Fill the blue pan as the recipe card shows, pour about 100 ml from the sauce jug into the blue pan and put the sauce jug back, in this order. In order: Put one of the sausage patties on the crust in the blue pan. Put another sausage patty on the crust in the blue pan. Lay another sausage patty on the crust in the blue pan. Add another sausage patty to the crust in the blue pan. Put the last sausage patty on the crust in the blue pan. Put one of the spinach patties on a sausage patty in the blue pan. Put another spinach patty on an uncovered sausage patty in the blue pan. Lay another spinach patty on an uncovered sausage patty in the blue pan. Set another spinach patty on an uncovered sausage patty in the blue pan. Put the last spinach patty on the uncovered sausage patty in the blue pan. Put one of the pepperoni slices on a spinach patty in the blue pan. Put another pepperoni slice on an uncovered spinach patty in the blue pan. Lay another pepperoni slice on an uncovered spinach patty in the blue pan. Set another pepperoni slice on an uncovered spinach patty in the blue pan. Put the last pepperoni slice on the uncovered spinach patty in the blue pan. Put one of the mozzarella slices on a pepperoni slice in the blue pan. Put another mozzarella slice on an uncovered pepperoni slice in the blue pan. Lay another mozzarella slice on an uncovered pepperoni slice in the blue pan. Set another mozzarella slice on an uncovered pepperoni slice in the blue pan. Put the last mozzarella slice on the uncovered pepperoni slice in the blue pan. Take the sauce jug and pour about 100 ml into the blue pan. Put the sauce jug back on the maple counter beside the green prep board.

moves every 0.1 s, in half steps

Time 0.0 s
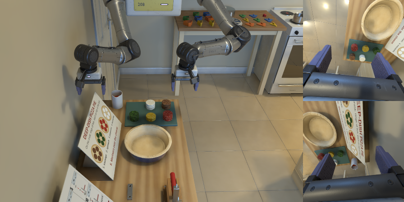C537 R431665489500600500400500497094e467648556 L535669503500600500400500497094e600628551

hold
R501498499
R502490493496500501500
R502474485491498502500
R504454475486494505500e491494490
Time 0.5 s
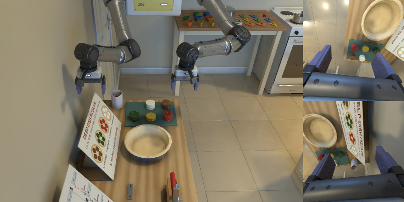C537 R432663487499600497400499496094e467647556 L535670503500600500400500497094e600628551

R508436464478492506500e487492485
R512418457474492507500e487488482
R521400451467490508500e486482478
R531382448463486509500e484478474
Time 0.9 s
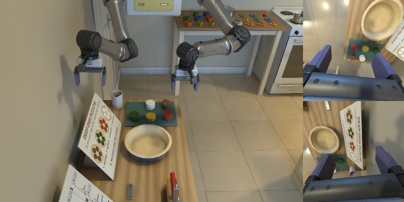C537 R434646478494597478401492491094e464645552 L535669503500600500400500497094e600628552

R542368446458482511500e480474469
R554354443453480510500e478468463
R568342447450476510500e475460460
R585336453449472509500e471452456
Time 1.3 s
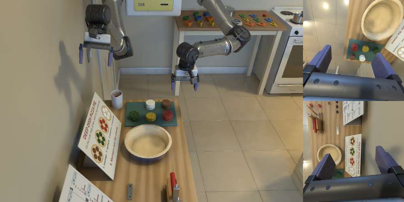C537 R446615467493584446404479481094e460638544 L535670503500600500400500497094e601628551

R601334463450468507500e467444454
R616338476452466506500e464438454
R627346488454464506500e463432456
R633364504460462506500e461426457
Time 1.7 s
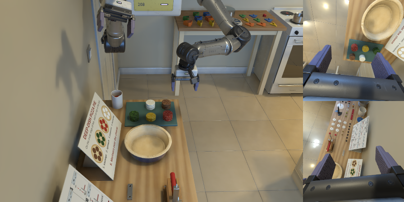C537 R470581461505560420412465469094e452624535 L535669503500600500400500497094e601628552

R635386518466460507500e459424461
R630410528473460506500e456422467
R623438535481460506500e455420471
R610462538491464508500e454418476
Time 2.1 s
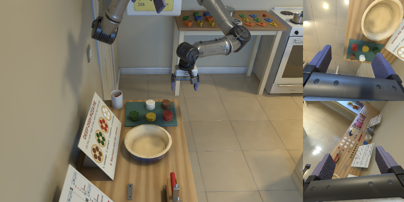C537 R497561466526543414425452454094e444607527 L535669503500600500400500497094e601628552

R593488537498468510500e456416481
R575506535502474509500e455420486
R555522528510480508500e455426492
R539532522515484508500e456426496
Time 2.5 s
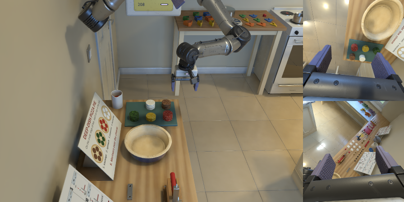C537 R514561474538547420439448440094e434591524 L535670503500600500400500497094e601628552

R522538515518490508500e459430499
R507542510519496507500e459436505
R494540505520500504500e463440507
R486540502520502504500e464450508
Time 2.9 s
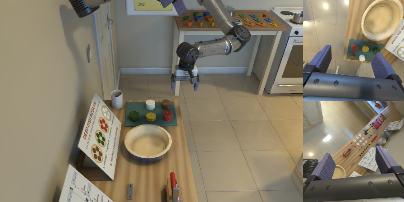C537 R517570476539559429444454431094e426577525 L535670503500600500400500497094e601628552

R480536499518504502500e470458508
R479528498517506501500e471460510
R479526498514508501500e478468509
R480518499511506501500e483474508
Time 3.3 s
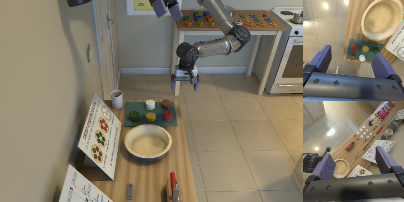C537 R512577476535567435441462429094e421568527 L535670503500600500400500497094e600628552

R485514498510504499500e487480506
R489508497507504499500e493488504
R496504498e494494503
hold
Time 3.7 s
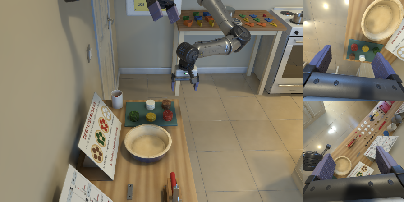C537 R510579475534570437439466429094e418565528 L535669503500600500400500497094e601628551

hold
hold
hold
Re504518496
Re516556488
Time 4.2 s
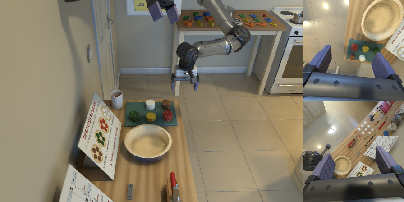C537 R510579475533570437439465429094e419567527 L535669503500600500400500497094e600628552

R501500501e525580486
Re532586487
Re539586492
Re547582495
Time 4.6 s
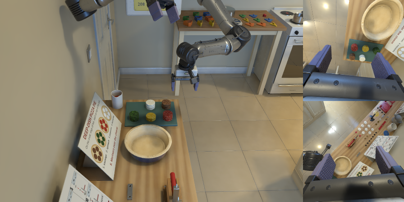C537 R510578476534571438439466428094e425584525 L535669503500600500400500497094e600628552

Re551580500
Re559572503
Re563570507
Re567566512
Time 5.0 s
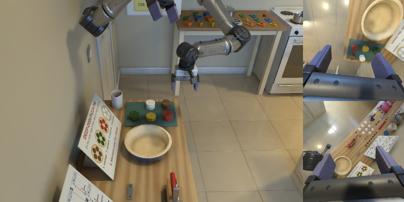C537 R510578476534571438439466428094e437600525 L535669503500600500400500497094e600628551

Re571560516
Re574552519
Re578548524
Re581540527
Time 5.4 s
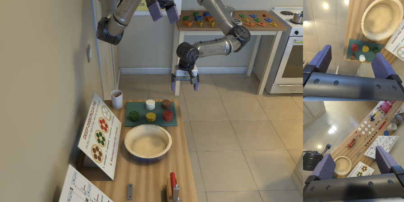C537 R510579475534571438439466428094e453612529 L535669503500600500400500497094e600628551

Re579530528
Re553518520
R500500500
hold
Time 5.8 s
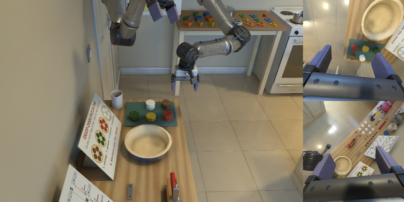C537 R510579475534571438439466428094e464616533 L535670503500600500400500497094e600628552

hold
hold
B502500495
B508500484
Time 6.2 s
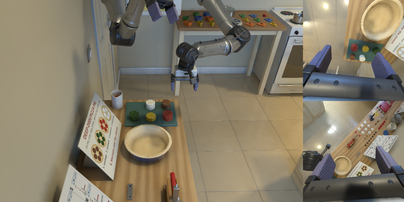C537 R508579475533570437438466429094e463616533 L534670503500600500400500498094e600628551

B517500468
B525501452
B531502440
B534503432
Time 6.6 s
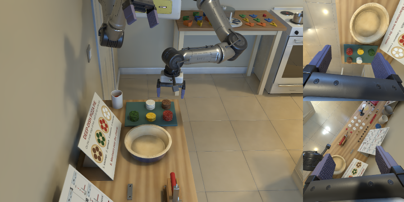C537 R486579464523570433429465439094e452616529 L515670488500600500401500513094e590628529

B536504429
B535506430
B532508435
B527508444
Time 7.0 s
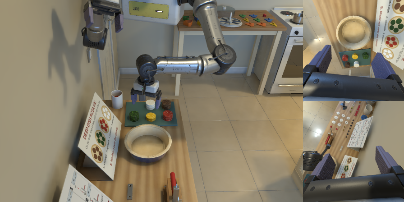C537 R455579455509570429418465455094e434616526 L489669472500600500405500532094e569628497

B520507457
B512505472
B505502489
hold
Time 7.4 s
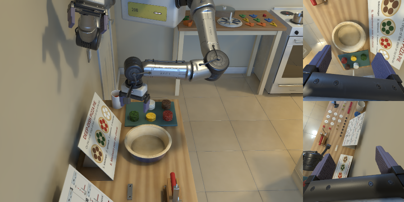C537 R445579453504570429415465461094e428616525 L480669468500600500408500539094e559628485

hold
hold
hold
E502500
E516502
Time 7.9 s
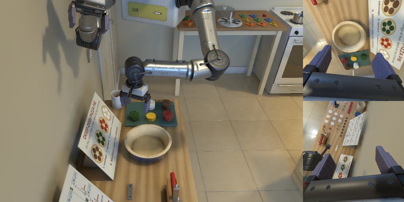C537 R446579454504570429415465460094e428616525 L480669469500600500408500539094e560628485

E542505
E575509
E607512
E631515
